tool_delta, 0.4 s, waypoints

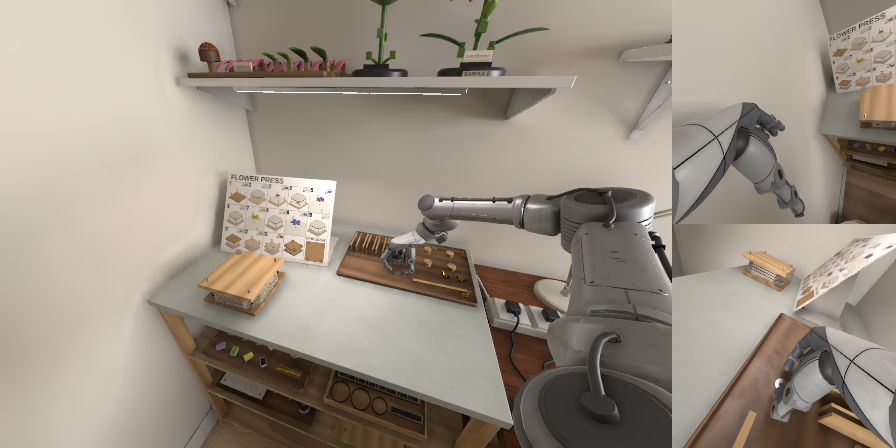R 203 539 606, -7 98 -21, -95 0 32, 16, tips 16 28 123, 18 74 124, 7 47 80, -11 43 71. L -516 178 264, 0 100 0, 45 0 -89, 104, tips 9 10 133, 25 -112 135, 6 -113 135, -11 -113 131. Base. Head -27 30. Camera 557, 0 51 86, 100 0 0

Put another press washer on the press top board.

R497500509500500500501t500500500m500500500r500500500 L500500500 B500500500
